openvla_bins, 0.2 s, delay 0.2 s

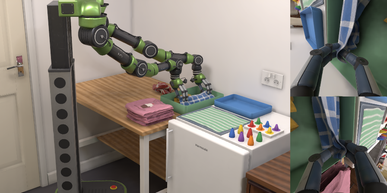R 245 18 2605, 39 89 -23, 48 -41 -78, 0, tips 0 -7 145, 12 6 147, -12 6 147. L 419 -27 2734, 47 81 -35, -40 55 73, 0, tips 0 6 145, 12 -5 147, -12 -5 146. Base. Camera 956, 0 -94 -33

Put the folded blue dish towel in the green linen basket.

121 137 140 136 126 133 0 128 128 128 128 128 128 128 128 128 121 137 140 134 124 129 0 128 128 128 128 128 128 128 128 128 128 128 128
